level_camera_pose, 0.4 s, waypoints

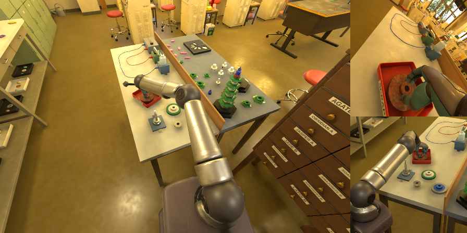R -202 700 740, 0 100 0, 0 0 100, 31, tips 16 23 124, 23 70 125, 6 69 125, -10 43 56, -22 42 51. Camera 733, 0 79 61, 100 0 0
R449675435500600500500500600031t500500500i500500500m500500500r500500500l500500500

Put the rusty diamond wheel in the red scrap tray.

R449675435500600500500500600041t501494500i500506500m500506500r500499500
